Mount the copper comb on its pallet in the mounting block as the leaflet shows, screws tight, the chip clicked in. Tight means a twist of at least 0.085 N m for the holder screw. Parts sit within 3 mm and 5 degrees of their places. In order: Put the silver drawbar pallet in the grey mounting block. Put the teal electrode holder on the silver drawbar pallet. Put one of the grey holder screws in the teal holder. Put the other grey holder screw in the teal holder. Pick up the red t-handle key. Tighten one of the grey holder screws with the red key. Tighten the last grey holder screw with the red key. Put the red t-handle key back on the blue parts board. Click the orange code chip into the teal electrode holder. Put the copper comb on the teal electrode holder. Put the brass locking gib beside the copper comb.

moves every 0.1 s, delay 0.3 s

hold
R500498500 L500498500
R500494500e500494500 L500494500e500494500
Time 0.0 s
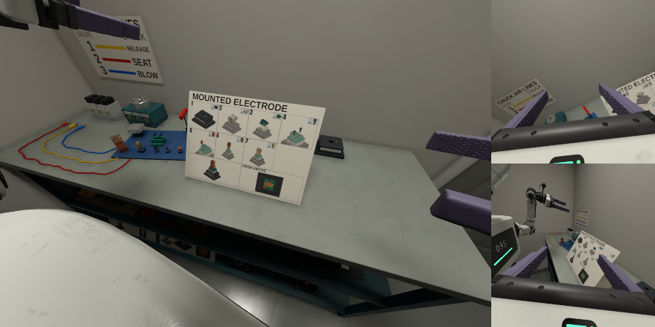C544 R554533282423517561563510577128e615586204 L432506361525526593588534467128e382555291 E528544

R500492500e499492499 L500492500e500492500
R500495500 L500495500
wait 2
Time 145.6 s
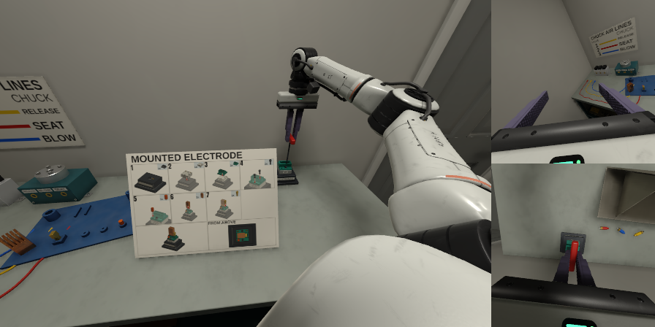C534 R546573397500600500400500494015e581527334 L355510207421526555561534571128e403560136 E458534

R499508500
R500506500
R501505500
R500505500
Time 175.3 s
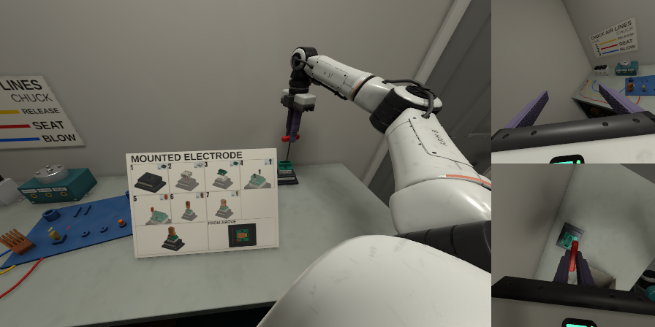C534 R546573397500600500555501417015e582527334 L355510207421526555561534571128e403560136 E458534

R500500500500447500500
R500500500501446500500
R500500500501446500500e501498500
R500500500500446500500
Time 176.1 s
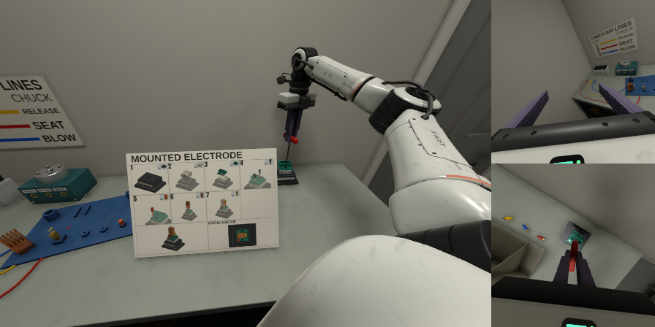C534 R545573397499600500584500555015e581527334 L355510207421526555561534571128e403559136 E458534

R501500500500447500500e500498500
R500499500500447500500
R499498499500450500500
R495492498503467499500
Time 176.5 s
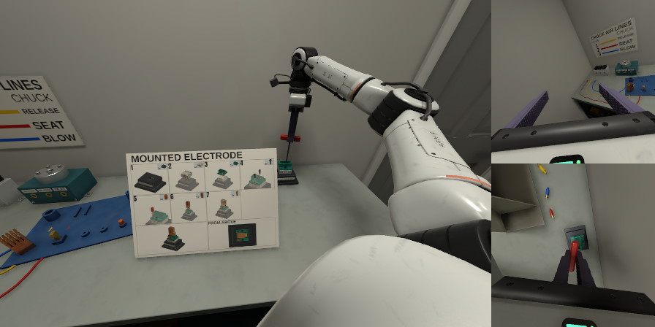C534 R546573397500600500505500600015e581527334 L355510207421526555561534571128e403560136 E458534

R490484497507486500500
R484474495510493501500
R480467494512492501500
R478464493514492501500
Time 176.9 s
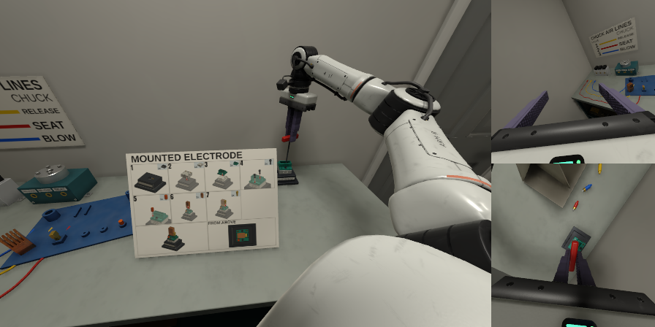C534 R545571396500600502449498586015e582527334 L355510207421526555561534571128e403560136 E458534

R478464493514492501500
R479465493513492501500e503489495
R479467493512492502500e502490496
R483474495510494501500
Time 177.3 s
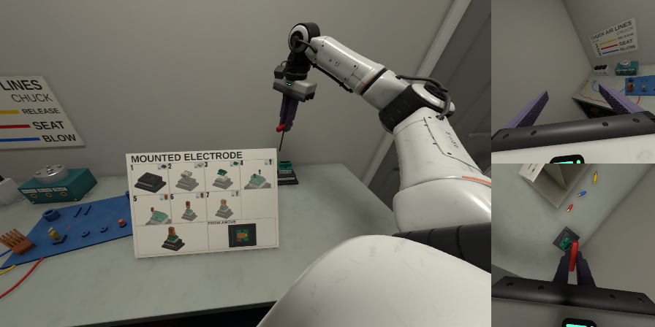C534 R535556393497597523438480576015e586525332 L355510207421526555561534571128e403560136 E458534

R489483497507496501500
R494491499
R499497500501499500500
hold
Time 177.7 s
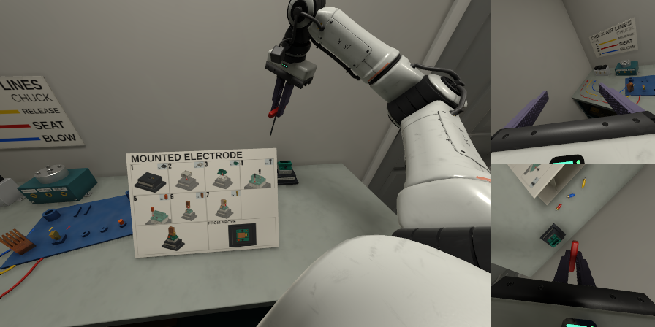C534 R528544391492592538431467565015e586521331 L355510207421526555561534571128e403559136 E458534

hold
hold
Re503496497
Re504492495
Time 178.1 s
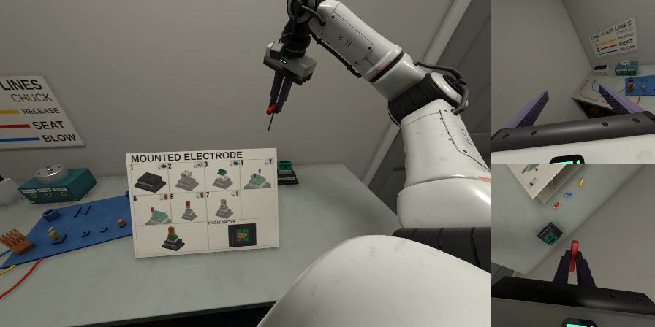C534 R526541391491591541430465562015e586521330 L355510207421526555561534571128e403559136 E458534

Re503491495
Re504491494
Re503490494
Re503490494
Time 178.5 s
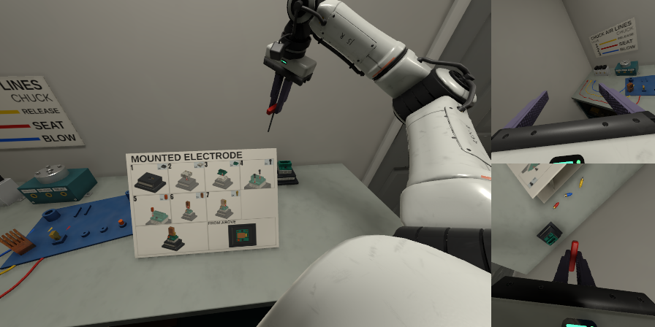C534 R526542391491591541430465562015e587518329 L355510207421526555561534571128e403560136 E458534

hold
hold
Re501497498
hold
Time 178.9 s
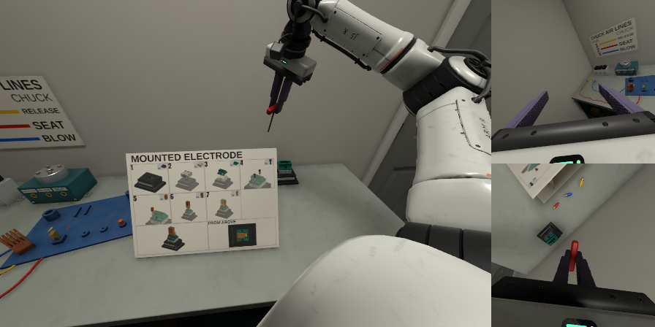C534 R526542391491591541430465562015e588515327 L355510207421526555561534571128e403559136 E458534

hold
hold
B500500502
B500500509
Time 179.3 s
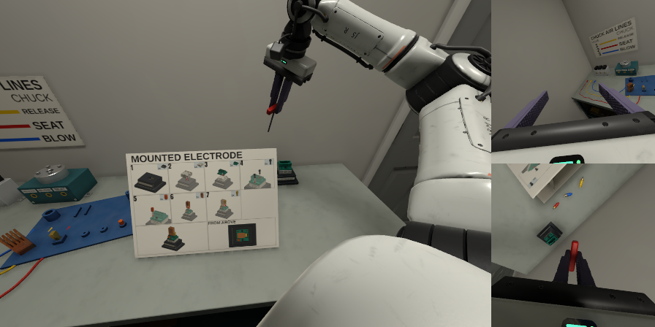C534 R526542391491591541430465562015e588514326 L355510207421526555561534571128e403560136 E458534

B500500520
R499499499 L500500499 B500500531
R498499499 B500500541
L500500499 B500500551
R499500500 L500500499 B500500559
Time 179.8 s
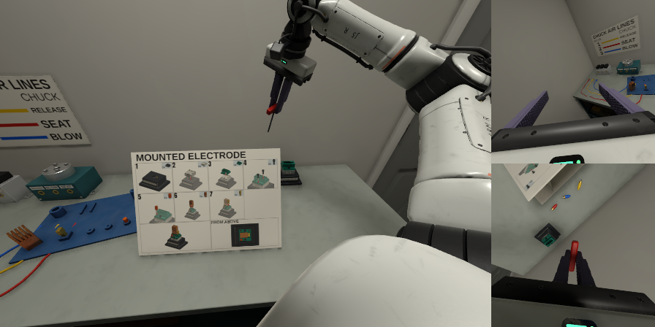C534 R526542391491591541430465562015e588514326 L355510207421526555561534571128e403560136 E458534

R499500500 B500500566
L499500499 B500500571
B500500574
L500500499 B500500575
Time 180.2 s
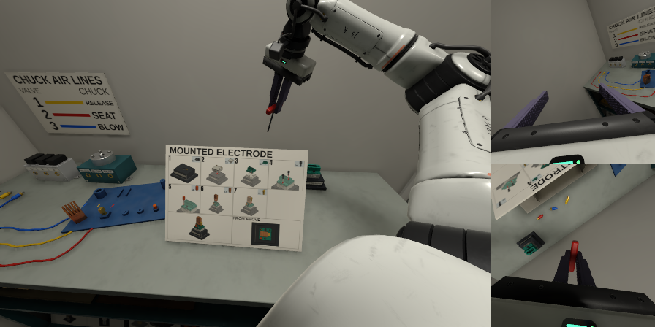C534 R526542390491591541430465563015e585514328 L355510206421526555561534571128e405560133 E458534

B500500575
B500500573
B500500569
B500500563
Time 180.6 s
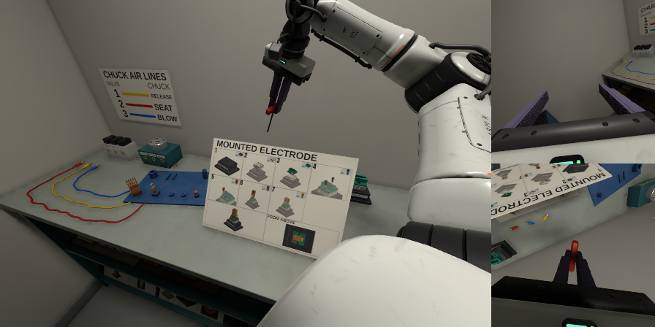C534 R526542390491591541430465563015e585513328 L355510206421526556562534571128e405560133 E458534

B500500557
L500500501 B500500548
B500500539
R501500500 B500500528
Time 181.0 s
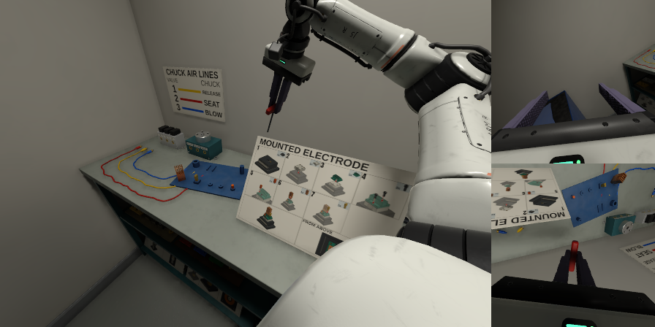C534 R526542390491591541430465563015e588513326 L355510206421526556562534571128e403560136 E458534

B500500517
R502500500 L500500502
hold
hold
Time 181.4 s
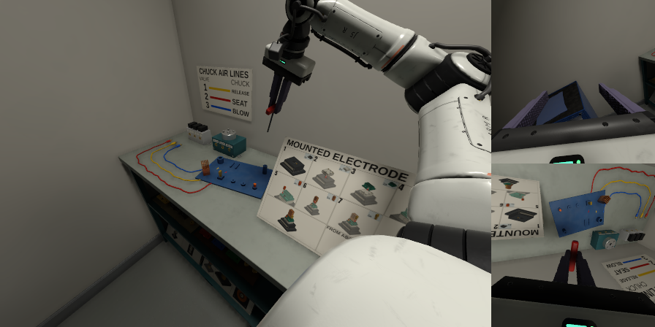C534 R526542390491591541430465563015e588514327 L355510206421526556562534571128e403560136 E458534

R500499500
hold
hold
hold
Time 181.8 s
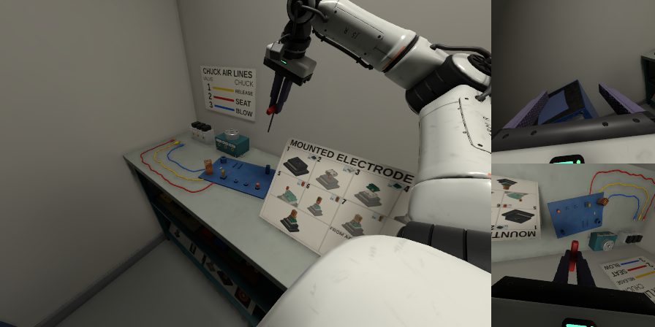C534 R526542390491591541430465563015e588514326 L355510207421526555561534571128e403560136 E458534

R500508505497497499500
R501517510494495497500
R501525516491492496500
R501530519488490496500
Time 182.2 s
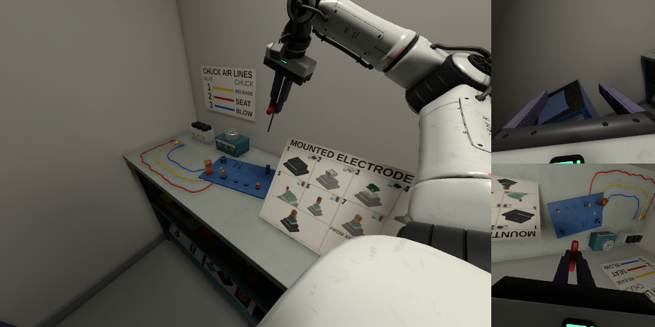C534 R526543391491592539429467562015e588514327 L355510207421526555561534571128e403560136 E458534

R502533520487489495500
R502534521488489495500
R503532520489490495500
R503529519489490495500
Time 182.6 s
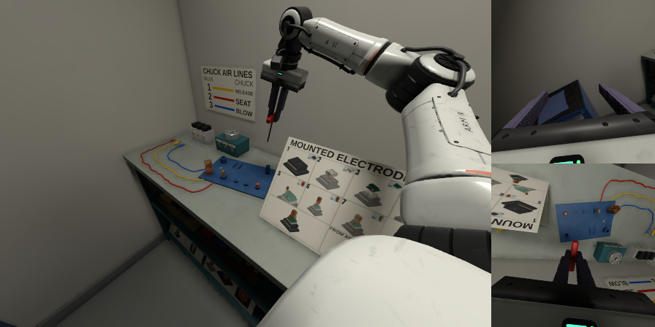C534 R527556399493598520418483555015e578514331 L355510207421526555561534571128e403560136 E458534

R502533516491492496500
R501540512494494497500
R502537507497496498500
R501528503
